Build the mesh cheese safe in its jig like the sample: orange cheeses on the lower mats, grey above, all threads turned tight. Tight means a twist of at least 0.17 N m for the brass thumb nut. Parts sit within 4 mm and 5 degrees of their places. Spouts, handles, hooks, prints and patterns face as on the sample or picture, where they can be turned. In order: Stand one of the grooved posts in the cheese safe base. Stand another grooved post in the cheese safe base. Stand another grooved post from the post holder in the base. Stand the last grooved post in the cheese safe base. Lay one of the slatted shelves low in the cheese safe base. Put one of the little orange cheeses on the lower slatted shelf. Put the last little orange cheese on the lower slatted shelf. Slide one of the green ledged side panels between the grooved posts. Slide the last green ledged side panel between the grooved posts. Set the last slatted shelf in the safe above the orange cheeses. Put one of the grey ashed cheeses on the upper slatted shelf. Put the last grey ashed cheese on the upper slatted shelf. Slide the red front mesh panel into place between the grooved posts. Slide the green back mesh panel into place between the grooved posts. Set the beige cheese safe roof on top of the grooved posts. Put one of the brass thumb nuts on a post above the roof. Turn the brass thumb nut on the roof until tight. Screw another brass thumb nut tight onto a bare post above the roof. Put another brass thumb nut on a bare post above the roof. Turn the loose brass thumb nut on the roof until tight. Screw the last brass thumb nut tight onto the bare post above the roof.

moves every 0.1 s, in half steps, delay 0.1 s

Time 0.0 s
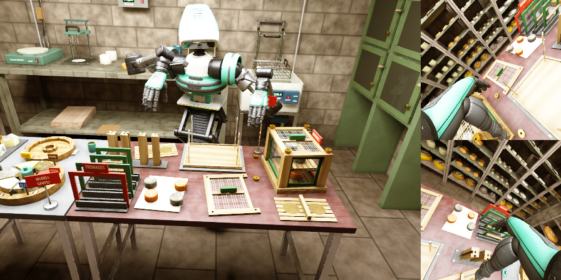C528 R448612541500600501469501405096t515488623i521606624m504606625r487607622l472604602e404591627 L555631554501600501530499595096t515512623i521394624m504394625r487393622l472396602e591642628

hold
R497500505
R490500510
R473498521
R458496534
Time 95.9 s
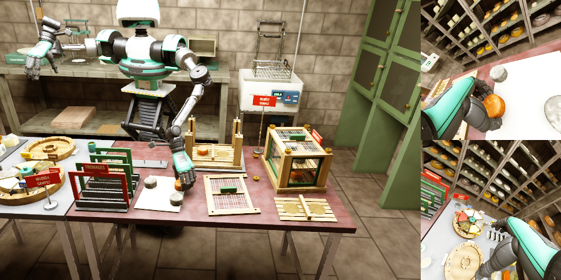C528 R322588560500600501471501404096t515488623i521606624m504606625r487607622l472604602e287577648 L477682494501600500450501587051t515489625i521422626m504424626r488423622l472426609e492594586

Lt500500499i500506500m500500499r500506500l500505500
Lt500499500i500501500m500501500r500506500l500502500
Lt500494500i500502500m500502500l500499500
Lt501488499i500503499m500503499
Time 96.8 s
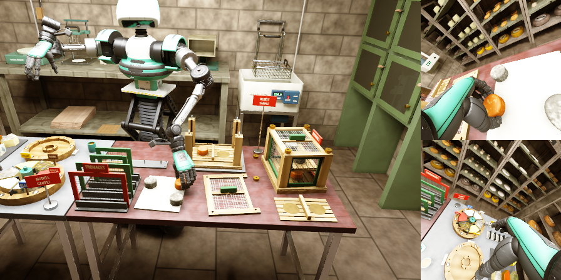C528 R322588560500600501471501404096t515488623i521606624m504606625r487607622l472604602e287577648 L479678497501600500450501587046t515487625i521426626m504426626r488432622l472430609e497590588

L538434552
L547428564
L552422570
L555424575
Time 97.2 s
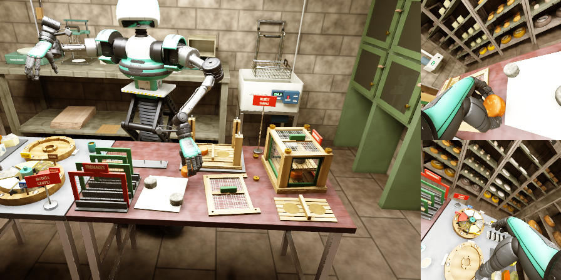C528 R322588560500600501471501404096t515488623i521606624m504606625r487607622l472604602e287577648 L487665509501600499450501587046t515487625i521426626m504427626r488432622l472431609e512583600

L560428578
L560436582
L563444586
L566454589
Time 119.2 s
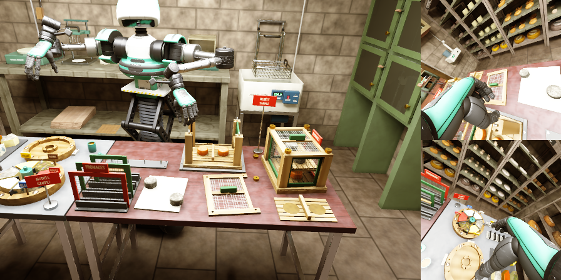C528 R322588560500600501471501404096t515488623i521606624m504606625r487607622l472604602e287576648 L471626526502600498442502581028t515475624i521432625m503432625r487431622l472429610e516572605

L399518452500532502500e446488441
L401520451500532502500e441490444
L401520451500532500500
L401520449500532500500
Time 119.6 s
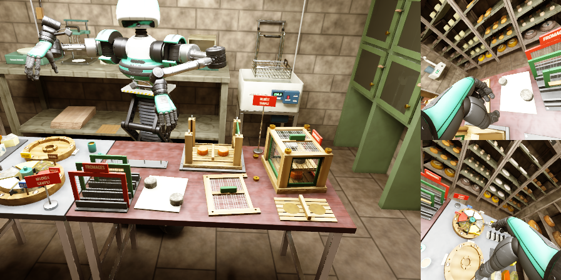C528 R322588560500600501471501404096t515488623i521606624m504606625r487607622l472604602e287576648 L451630516501600499462501592028t515475624i521432625m503432625r487431622l472429610e504570593

L399520450498532502500
L401522449500532502500
L401520449500532502500e421504460
Re500504500 L401520451500532500500
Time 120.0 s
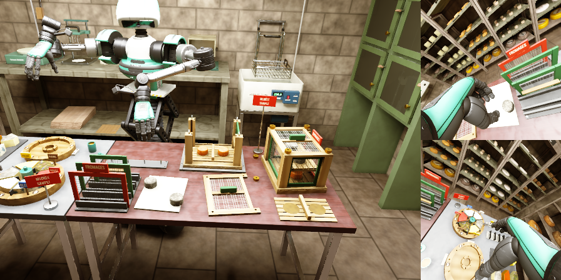C528 R322588560500600501471501404096t515488623i521606624m504606625r487607622l472604602e287576648 L431634505500600500483500599028t515475624i521432625m503432625r487431622l472429610e489571583

L404522453498532500500
L413526457498528500500
L423520460498524502500
L443516468500518500500
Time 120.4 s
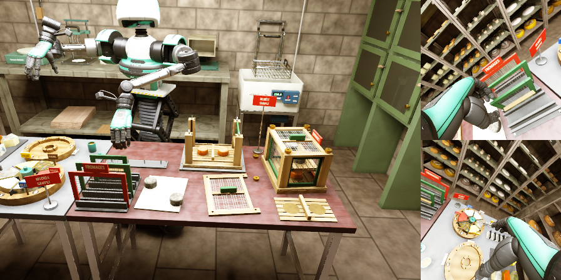C528 R322588560500600500471501404096t515488623i521606624m504606625r487607622l472604602e287577648 L410639495500600500506500600028t515475624i521432625m503432625r487431622l472429610e473575578

L464512480500512500500
L482504489498506500500
hold
L502500498
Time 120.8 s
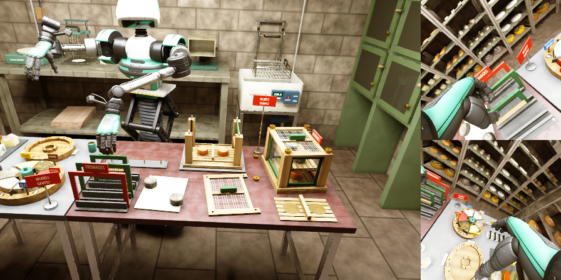C528 R322588560500600501471501404096t515488623i521606624m504606625r487607622l472604602e287577648 L404641492500600500512499599028t515475624i521432625m503432625r487431622l472429610e466577577

hold
hold
hold
hold
L500518502t500496501i500503501m501505500r500506500l500505500
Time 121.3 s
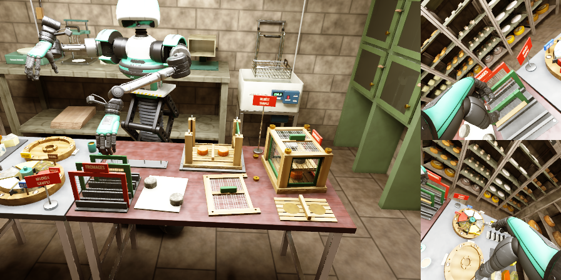C528 R322588560500600501471501404096t515488623i521606624m504606625r487607622l472604602e287577648 L404641492500600500512500599028t515475624i521432625m503432625r487431622l472429610e467578577

L500538502
L500546502t500495500i500504500m500505500r500506500l500505500e492514500
L500536500t499494500i500506500m500505500r500506500l500506500
L500518500t499494500i500506500m500505500r500506500l500506500
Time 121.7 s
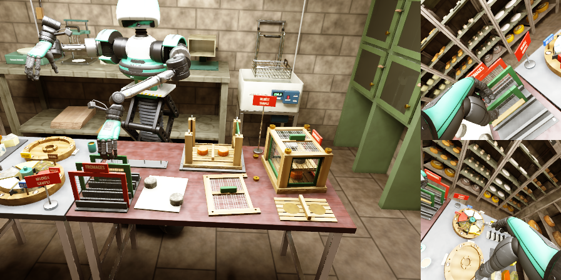C528 R322588560500600501471501404096t515488623i521606624m504606625r487607622l472604602e287577648 L405649492500600500512500599015t515469625i521438626m504439625r487440622l472437610e465580577

Lt500495500i500506500m500505500r500506500l500506500
Lt500494500i500506500m500505500r501506499l501506500
Lt500494500i500506500m500505500r500506499l501506500
Lt500496500m500506500r500505500l500505500
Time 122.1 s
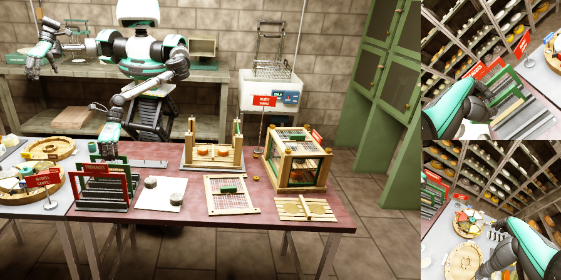C528 R322588560500600501471501404096t515488623i521606624m504606625r487607622l472604602e287577648 L405649492500600500512500599005t515464625i521443626m504444626r487446621l473444610e465581577

Lt500497499i500503499m500503500l500504499
Lt501491497i500505498m500501499r501501500l500504499
Lt501484494i500507497m500501498r501502499
Lt501481493i499509497m500502498r500503499l500501500
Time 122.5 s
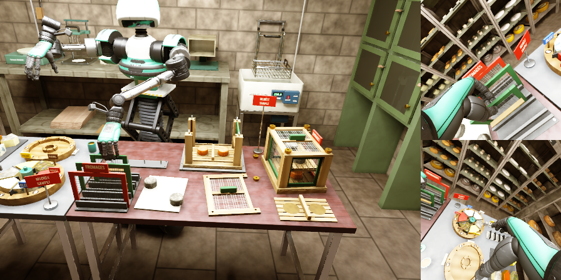C528 R322588560500600501471501404096t515488623i521606624m504606625r487607622l472604602e287577648 L405649492500600500512500599003t515463625i521444626m504445625r488448622l472449609e465581577

Lt501483494m500503498r500503499
Li499510496
Lr501504498
L500492500
L500482500
L500462500
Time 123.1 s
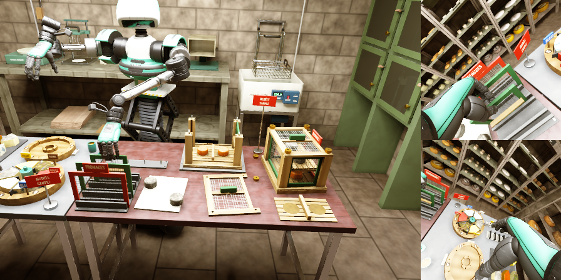C528 R322588560500600501471501404096t515488623i521606624m504606625r487607622l472604602e287577648 L405649492500600500512500599003t515463625i521444626m504445625r487448622l472449609e466580577

L500444502500502500500
L507422507500504500500
L515412513500508500500
L529412525500516500500e557458512
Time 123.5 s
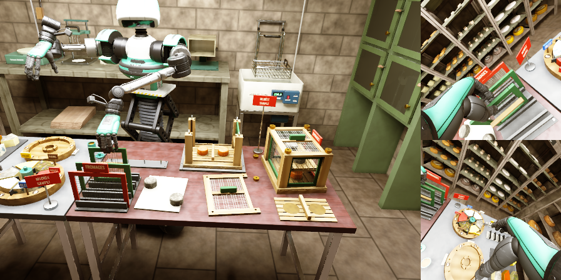C528 R322588560500600501471501404096t515488623i521606624m504606625r487607622l472604602e287577648 L406634494500600500515500599003t515463625i521444626m504445625r487449622l472449609e470574577

L541422535500524500500e573460519
L556436546500530502500
L563446553502536502500
L568458558502538500500
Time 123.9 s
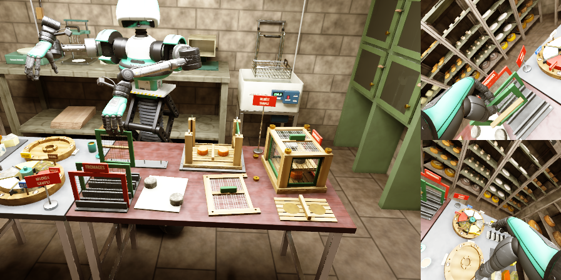C528 R322588560501600501471501404096t515488623i521606624m504606625r487607622l472604602e287577648 L414622501499600499531501595003t515463625i521444626m504446625r487449622l472449609e487569583

L568464558500540500500
L568466560500540502500
L570466560502542502500
L570466560502542500500
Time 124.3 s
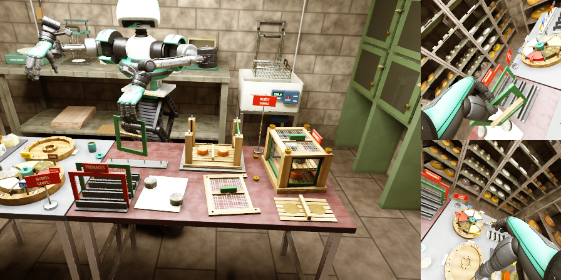C528 R322588560501600501471501404096t515488623i521606624m504606625r487607622l472604602e287577648 L429613514499600499559501581003t515463625i521444626m504446625r487449622l472449609e505570593

L570468560502540500500
L570468560502540500500
L570468560502540502500
L568466560502542502500
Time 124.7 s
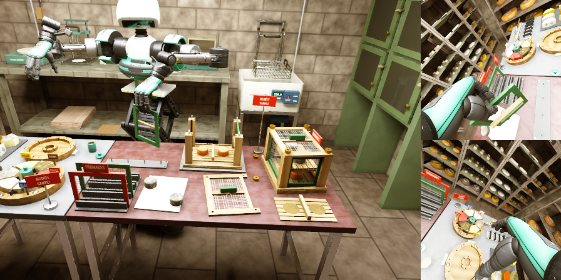C528 R322588560500600501471501404096t515488623i521606624m504606625r487607622l472604602e287577648 L441607525499600499577501564003t515463625i521444626m504446625r487449622l472449609e516572604

L568466560502542502500t500484494
L570466560500540500500
L570468560502540500500
L570468560502540500500
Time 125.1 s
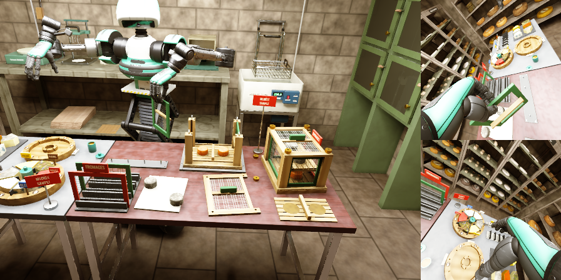C528 R322588560500600501471501404096t515488623i521606624m504606625r487607622l472604602e287577648 L455601538498600499591502541003t515463625i521444626m504445625r487449622l472449609e523574614

L570468558502540502500
L570474558502542502500
L568482558502542500500
L565498555502538500500
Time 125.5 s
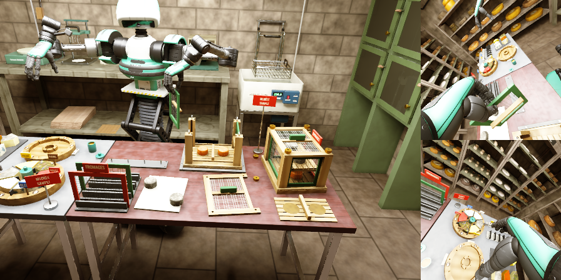C528 R322588560500600501471501404096t515488623i521606624m504606625r487607622l472604602e287577648 L468595550497600500599503513003t515463625i521444626m504445625r487449622l472449609e526575622

L560516550502534500500
L549534542502528500500
L537542532502522500500
L522538518502514500500
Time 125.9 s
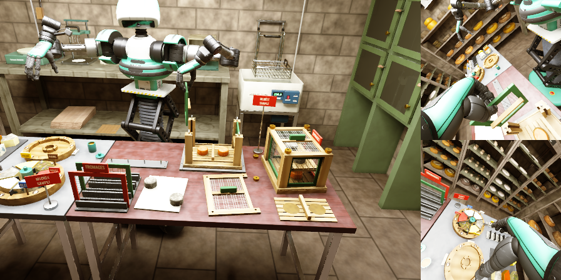C528 R322588560500600501471501404096t515488623i521606624m504606625r487607622l472604602e287577648 L479599560497600501600503491003t515463625i521444626m504445625r487449622l472449609e529577628

L512526510
L505514503502502500500
Lt499484495m500502500
hold
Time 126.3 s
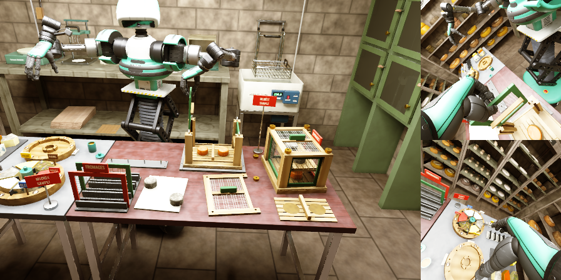C528 R322588560500600501471501404096t515488623i521606624m504606625r487607622l472604602e287577648 L482604561497600502599503486003t515463625i521444626m504445625r487449622l472449609e529577630

hold
hold
L502500500500502500500
L504502497500506500500
L504504497500508500500
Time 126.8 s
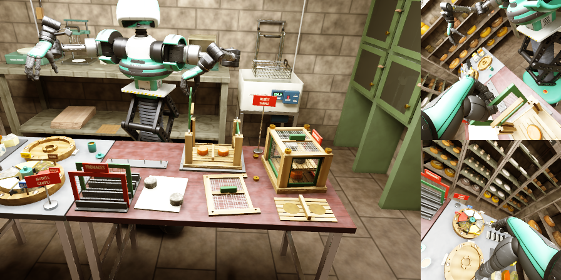C528 R322588560500600501471501404096t515488623i521606624m504606625r487607622l472604602e287577648 L482604561497600502599503485003t515463625i521444626m504445626r487449622l472449609e529577629

L504504497500506500500
L502502498500504500500
L502500500
hold
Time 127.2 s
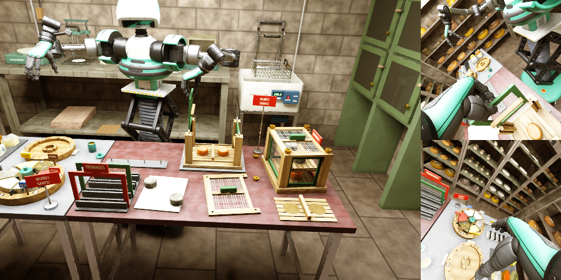C528 R322588560500600501471501404096t515488623i521606624m504606625r487607622l472604602e287577648 L482604561497600502598503482003t515463625i521444626m504445626r487449622l472449609e529577628

hold
hold
L500504500
L500510500
L500514502
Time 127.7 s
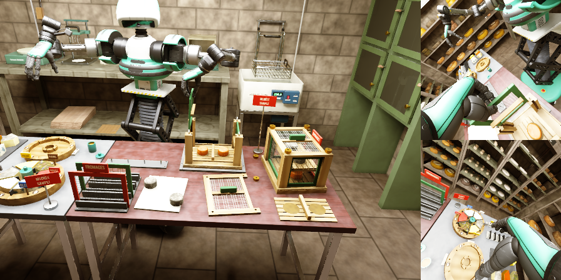C528 R322588560500600501471501404096t515488623i521606624m504606625r487607622l472604602e287577648 L483605561497600502598503482003t515463625i521444626m504445626r487449622l472449609e529577628

L500516502
hold
L500504500
hold
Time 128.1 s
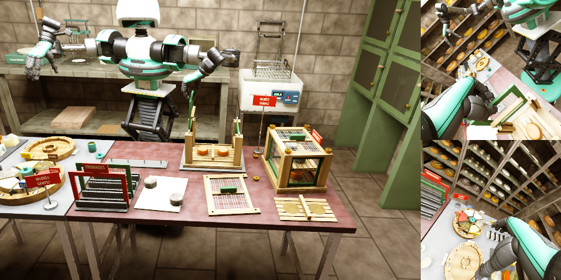C528 R322588560500600501471501404096t515488623i521606624m504606625r487607622l472604602e287577648 L483608561497600502598503482003t515463625i521444626m504445626r487449622l472449609e529577629

hold
L498518500498500502500
L494540501
L494558503498500502500
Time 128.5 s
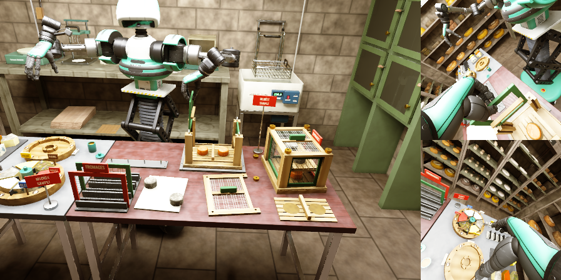C528 R322588560500600501471501404096t515488623i521606624m504606625r487607622l472604602e287577648 L482611561496600501598504481003t515463625i521444626m504445626r487449622l472449609e529578630

L496564503498500502500t498485494i500510497m501503498r501504498
L498572502
L498578500
L500582500
